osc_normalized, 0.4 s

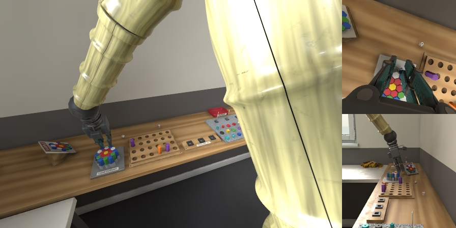R 629 199 87, 29 3 -96, 14 -99 1, 23. Camera 138 -17 511, 83 -16 -53, -19 -98 0

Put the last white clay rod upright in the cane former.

[-0.001, -0.001, 0.059, 0.000, 0.000, 0.000, 0.58]
